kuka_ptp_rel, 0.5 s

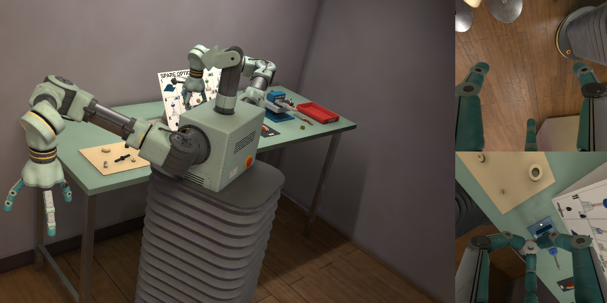R joints 132 77 -125 112 -116 113 -103, 386 -441 182, 1 1 -100, 15 -99 0, 21, tips 0 -19 132, 16 9 132, -16 9 132. L joints 108 19 70 111 29 119 95, 187 579 257, 0 0 -100, 0 -100 0, 142, tips 0 82 147, 71 -41 147, -71 -41 147. Torso joints 382. Base. Camera -564 1287 987, 35 -82 -45, -87 -46 18

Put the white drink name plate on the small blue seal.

R: PTP_REL {A1 0.34, A2 6.56, A3 2.68, A4 -9.39, A5 -10.19, A6 9.07, A7 -19.57}
R: GRIP(6.8)
R: SET_thumb({thumb_x 0.0, thumb_y 0.9, thumb_z -0.4})
L: PTP_REL {A1 0.14, A2 -0.03, A3 -0.09, A4 -0.17, A5 -0.18, A6 0.07, A7 0.10}
SET_torso({t1 -1.3})
